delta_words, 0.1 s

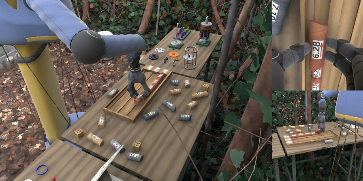R -11 882 1095, 10 99 -6, -87 12 49, 28, tips 0 -25 176, 15 25 178, -15 25 178. Base. Camera 953, -2 61 79, 100 4 0

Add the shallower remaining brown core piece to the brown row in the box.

R left 1 down 4 near 2 tipaway 0 close 15t500524490i500480493m500481493 B500500500
